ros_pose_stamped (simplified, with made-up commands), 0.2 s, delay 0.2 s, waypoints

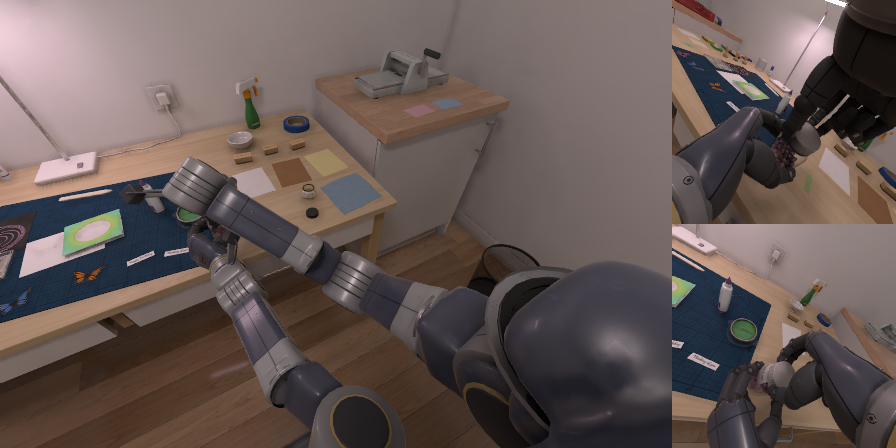R 629 2 133, 19 7 -98, 95 -24 17, 37, tips 18 19 124, 24 69 125, 7 73 125, -10 43 56, -22 41 51. L 633 7 85, 85 -42 -32, -48 -87 -14, 48, tips 8 -15 124, 25 -76 126, 7 -79 126, -10 -43 56, -22 -42 51. Camera 105 -37 566, 61 -32 -72, -46 -89 0
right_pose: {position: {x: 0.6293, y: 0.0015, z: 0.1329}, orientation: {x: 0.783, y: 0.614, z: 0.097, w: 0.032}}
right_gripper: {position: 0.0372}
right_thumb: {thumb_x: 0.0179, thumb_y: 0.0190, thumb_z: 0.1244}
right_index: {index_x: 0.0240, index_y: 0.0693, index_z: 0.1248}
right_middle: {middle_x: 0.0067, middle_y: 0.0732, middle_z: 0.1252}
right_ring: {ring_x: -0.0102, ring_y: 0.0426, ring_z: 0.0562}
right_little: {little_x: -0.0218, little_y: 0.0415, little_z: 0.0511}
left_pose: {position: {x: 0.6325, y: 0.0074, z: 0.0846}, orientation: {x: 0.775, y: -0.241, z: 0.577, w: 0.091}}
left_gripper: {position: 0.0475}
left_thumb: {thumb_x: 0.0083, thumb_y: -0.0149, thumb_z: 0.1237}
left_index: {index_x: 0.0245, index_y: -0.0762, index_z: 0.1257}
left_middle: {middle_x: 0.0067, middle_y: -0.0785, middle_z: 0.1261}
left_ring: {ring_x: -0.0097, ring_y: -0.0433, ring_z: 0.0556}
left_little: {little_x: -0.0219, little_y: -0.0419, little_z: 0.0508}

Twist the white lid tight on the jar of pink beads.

right_pose: {position: {x: 0.6289, y: 0.0010, z: 0.1348}, orientation: {x: 0.770, y: 0.630, z: 0.097, w: 0.031}}
right_gripper: {position: 0.0231}
right_thumb: {thumb_x: 0.0288, thumb_y: 0.0531, thumb_z: 0.1134}
right_index: {index_x: 0.0218, index_y: 0.0561, index_z: 0.1211}
right_middle: {middle_x: 0.0056, middle_y: 0.0558, middle_z: 0.1185}
right_ring: {ring_x: -0.0106, ring_y: 0.0421, ring_z: 0.0557}
right_little: {little_x: -0.0210, little_y: 0.0406, little_z: 0.0517}
left_pose: {position: {x: 0.6332, y: 0.0074, z: 0.0835}, orientation: {x: 0.775, y: -0.237, z: 0.578, w: 0.092}}
left_gripper: {position: 0.0329}
left_thumb: {thumb_x: 0.0170, thumb_y: -0.0514, thumb_z: 0.1147}
left_index: {index_x: 0.0219, index_y: -0.0571, index_z: 0.1212}
left_middle: {middle_x: 0.0060, middle_y: -0.0586, middle_z: 0.1200}
left_ring: {ring_x: -0.0098, ring_y: -0.0436, ring_z: 0.0555}
left_little: {little_x: -0.0216, little_y: -0.0419, little_z: 0.0508}
